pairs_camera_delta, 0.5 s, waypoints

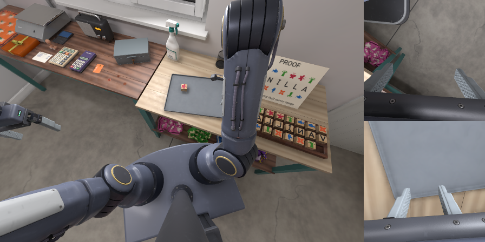R 233 -123 746, 0 41 91, 22 -89 40, 49. L -478 36 438, 0 41 91, -97 23 -10, 110. Base. Head -14 66. Camera 709, 0 -41 -91

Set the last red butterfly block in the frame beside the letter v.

R: position x=-174 y=-90 z=+43 rotation rx=+0.1 ry=-1.8 rz=-2.9 | L: position x=+0 y=+0 z=+0 rotation rx=+0.1 ry=+0.0 rz=+0.0 | base forward=+0 left=+0 turn_left=+0.0
